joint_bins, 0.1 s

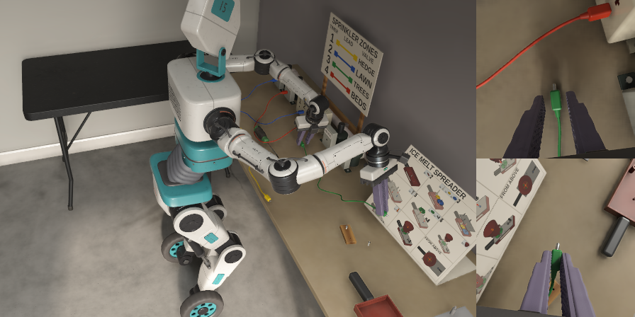R joints 128 77 -113 84 -103 98 -110, 446 -612 1019, 13 -32 -94, -93 -37 0, 13. L joints 95 -11 -108 60 -85 94 -26, 485 -12 847, 3 34 -94, 100 -9 0, 30. Torso joints 315. Base. Camera -384 -1436 2070, 29 72 -63, 94 -34 4

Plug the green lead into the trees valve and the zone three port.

128 128 128 128 128 128 128 13 127 128 128 128 128 128 128 16 128 128 128 128
